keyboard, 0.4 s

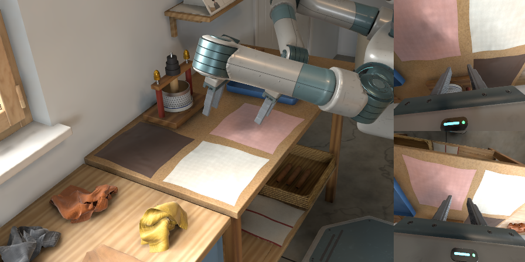R 161 879 1438, -35 91 23, -54 0 -84, 48. L -15 884 1525, -27 95 16, -53 -1 -85, 50. Base. Camera 990, -4 54 84, 100 7 0

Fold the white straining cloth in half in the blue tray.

R> d1 f2 s3 L> d3 f1 w2
